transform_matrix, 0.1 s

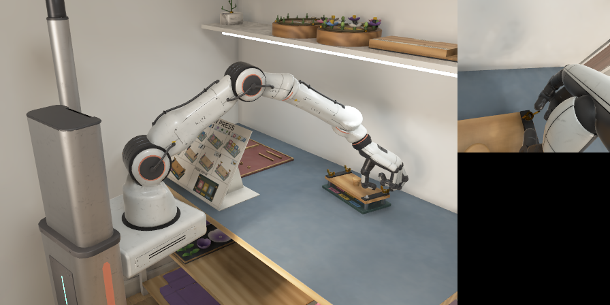R 761 -397 63, 1 -3 -100, 48 -88 4, 22, tips 24 36 155, 23 99 158, 9 61 105, -14 57 94, -30 56 85. Base. Camera -638 -951 799, 68 62 -38, 67 -74 -1
matrix: 0.878 0.479 0.014 0.761 0.479 -0.877 -0.033 -0.397 -0.003 0.036 -0.999 0.063; gripper: 0.022; thumb: 0.024 0.036 0.155; index: 0.023 0.099 0.158; middle: 0.009 0.061 0.105; ring: -0.014 0.057 0.094; little: -0.030 0.056 0.085
base: 0.000 0.000 0.000

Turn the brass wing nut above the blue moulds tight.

matrix: 0.878 0.478 0.014 0.759 0.478 -0.878 -0.033 -0.397 -0.003 0.036 -0.999 0.063; thumb: 0.024 0.037 0.155; index: 0.023 0.097 0.157; ring: -0.014 0.057 0.093
